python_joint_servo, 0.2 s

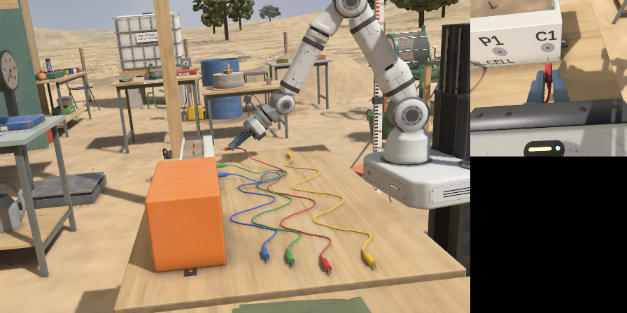R joints 19 22 128 -23 -24 -165, 615 -159 62, 79 -11 -61, -14 -99 0, 12. Torso joints 370. Camera 898 1251 431, -19 -94 -27, -97 22 -8
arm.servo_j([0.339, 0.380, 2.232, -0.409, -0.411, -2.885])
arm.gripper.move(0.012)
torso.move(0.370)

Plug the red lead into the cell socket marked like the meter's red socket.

arm.servo_j([0.334, 0.411, 2.180, -0.417, -0.391, -2.871])
arm.gripper.move(0.000)
